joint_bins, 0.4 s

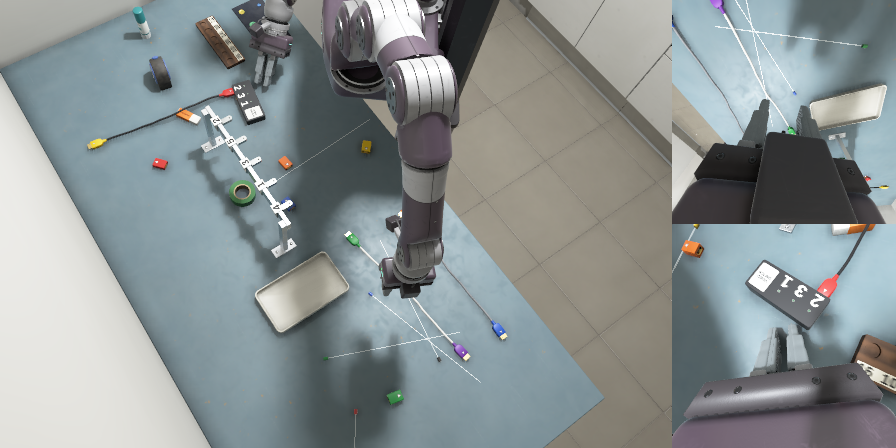R joints -19 33 84 70 132 46 -9, 299 18 23, 19 62 -76, 96 -29 0, 14. L joints 106 41 19 92 1 28 -6, -51 588 156, 1 -1 -100, 98 20 1, 41. Torso joints 865. Base. Camera 108 954 1292, -2 -40 -92, -100 -7 5

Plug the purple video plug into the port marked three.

128 128 128 128 128 128 128 39 164 188 105 56 131 163 163 119 128 128 128 128
